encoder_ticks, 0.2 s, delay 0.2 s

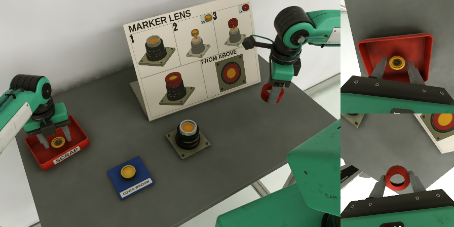R joints 109 50 -92 122 -73 94 -165, 463 -198 142, 0 0 -100, 84 -54 0, 57. L joints 111 56 -118 91 102 -79 31, 625 401 30, 0 0 -100, 0 -100 0, 53. Torso joints 548. Camera 10 278 757, 61 -23 -76, -38 -93 -2
3292,2618,1003,3436,1217,3120,174,57,3311,2681,702,3078,3206,1146,2399,53,548

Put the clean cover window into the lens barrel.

3292,2617,1004,3435,1217,3120,174,47,3380,2697,718,3166,3227,1090,2470,53,548
